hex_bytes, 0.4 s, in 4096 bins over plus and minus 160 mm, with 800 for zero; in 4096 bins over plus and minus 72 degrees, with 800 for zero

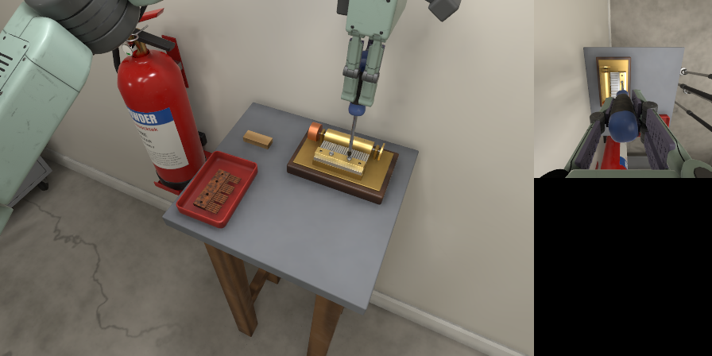R 122 320 424, -1 100 0, -46 0 -89, 28. Base. Camera 547, -4 78 62, 100 5 0

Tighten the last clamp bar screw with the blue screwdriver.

8187FE80580080824EFFF800800800
